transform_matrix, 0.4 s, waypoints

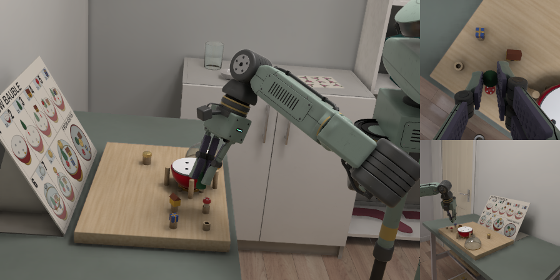R 624 130 128, 31 25 -92, 61 -79 0, 16. Camera 618 1220 671, 0 -92 -39, -100 -4 9
matrix: 0.725 0.613 0.314 0.624 0.561 -0.790 0.249 0.130 0.400 -0.005 -0.916 0.128; gripper: 0.016

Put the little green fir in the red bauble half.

matrix: 0.717 0.623 0.314 0.653 0.572 -0.783 0.245 0.047 0.398 0.004 -0.917 0.144; gripper: 0.008
